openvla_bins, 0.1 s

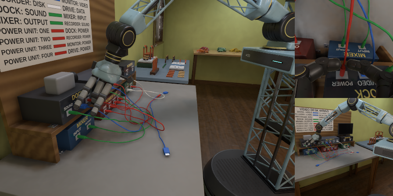R -200 18 733, -38 89 26, -9 25 -97, 11, tips 0 -18 158, 30 124 157, 0 16 160, -30 125 157. Camera 421, 2 -93 -35

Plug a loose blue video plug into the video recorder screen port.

128 128 128 128 128 128 12 128 129 127 128 128 128 128 126 126 128 127 129
